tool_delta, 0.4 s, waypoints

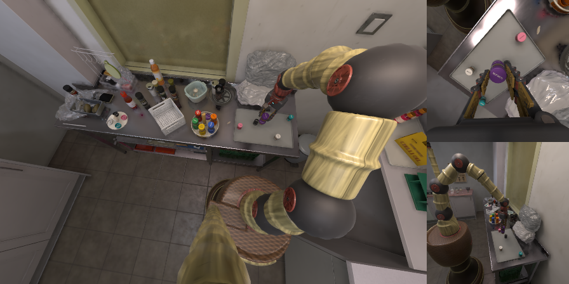R 313 736 451, 1 100 -1, -66 1 75, 40. Base. Camera 928, 0 93 36, 100 0 0

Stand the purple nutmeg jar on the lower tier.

R581622473500501526494 B500500500
